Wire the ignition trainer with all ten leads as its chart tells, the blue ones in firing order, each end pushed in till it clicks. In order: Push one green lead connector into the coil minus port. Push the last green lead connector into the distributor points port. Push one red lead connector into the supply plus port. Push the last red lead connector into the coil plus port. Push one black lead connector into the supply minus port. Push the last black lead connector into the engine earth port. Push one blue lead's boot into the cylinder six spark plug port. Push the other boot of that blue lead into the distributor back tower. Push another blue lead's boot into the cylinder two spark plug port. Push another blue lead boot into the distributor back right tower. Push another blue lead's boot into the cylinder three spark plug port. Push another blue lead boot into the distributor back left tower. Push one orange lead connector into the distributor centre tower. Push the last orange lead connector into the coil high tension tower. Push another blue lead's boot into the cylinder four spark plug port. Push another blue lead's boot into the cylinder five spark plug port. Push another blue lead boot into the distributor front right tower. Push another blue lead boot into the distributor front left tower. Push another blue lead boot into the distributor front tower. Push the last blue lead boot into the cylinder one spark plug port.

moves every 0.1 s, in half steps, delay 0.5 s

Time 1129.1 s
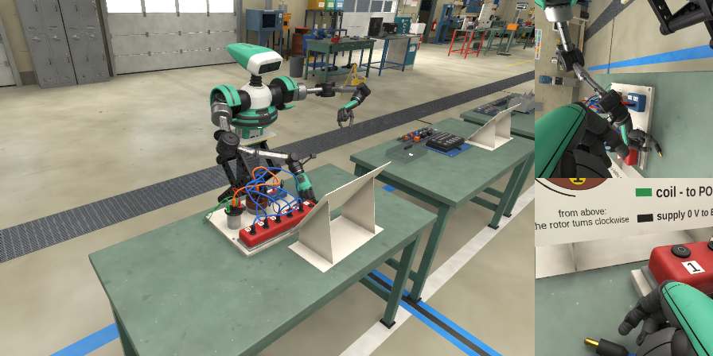C529 R564724600547588503505500400015t515526624i515569625m506543574r490540566l479539559e459659609 L610655677506582444599500511016t515475624i515431625m506457574r490460566l479461559e598631776

R499510502
R500510500
R500512500
R500498500l501500501
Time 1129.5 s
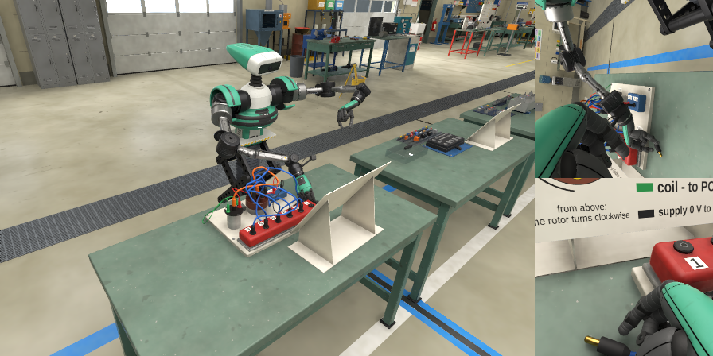C529 R564726600548588503505500400015t515526624i515569625m506543574r490540566l479539559e459660610 L610655677506582444599500511016t515475624i515431625m506457574r490460566l479461559e598631776

hold
hold
hold
hold
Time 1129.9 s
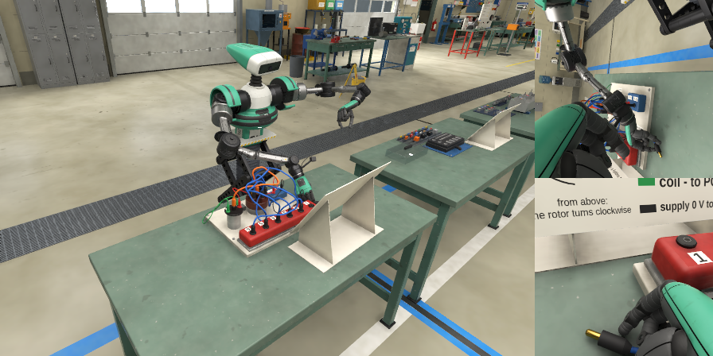C529 R564728600548588503505500400015t515526624i515569625m506543574r490540566l479539559e460661610 L610655677506582444599500511016t515475624i515431625m506457574r490460566l479461559e598631776

hold
Rl499500500
R500504496499502497500
R501508494
